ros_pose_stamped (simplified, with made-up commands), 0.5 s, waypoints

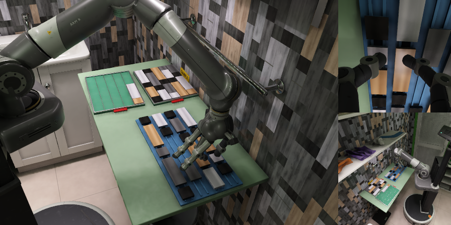R 485 -438 64, -1 1 -100, -93 37 1, 27, tips 0 -26 176, 30 125 157, 0 24 178, -30 123 159. Base. Camera -162 -827 818, 58 53 -62, 70 -72 3
pose: {position: {x: 0.4854, y: -0.4379, z: 0.0642}, orientation: {x: 0.561, y: -0.828, z: -0.006, w: 0.001}}
gripper: {position: 0.0267}
thumb: {thumb_x: 0.0000, thumb_y: -0.0263, thumb_z: 0.1756}
index: {index_x: 0.0303, index_y: 0.1248, index_z: 0.1567}
middle: {middle_x: 0.0000, middle_y: 0.0237, middle_z: 0.1781}
ring: {ring_x: -0.0303, ring_y: 0.1229, ring_z: 0.1586}
base: {forward: 0.0000, left: 0.0000, turn_left: 0.000}

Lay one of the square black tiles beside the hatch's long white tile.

pose: {position: {x: 0.4974, y: -0.4904, z: 0.0642}, orientation: {x: 0.556, y: -0.831, z: 0.002, w: 0.000}}
gripper: {position: 0.0258}
thumb: {thumb_x: 0.0000, thumb_y: -0.0253, thumb_z: 0.1756}
index: {index_x: 0.0303, index_y: 0.1242, index_z: 0.1571}
middle: {middle_x: 0.0000, middle_y: 0.0232, middle_z: 0.1781}
ring: {ring_x: -0.0303, ring_y: 0.1252, ring_z: 0.1571}
base: {forward: 0.0000, left: 0.0000, turn_left: -0.001}
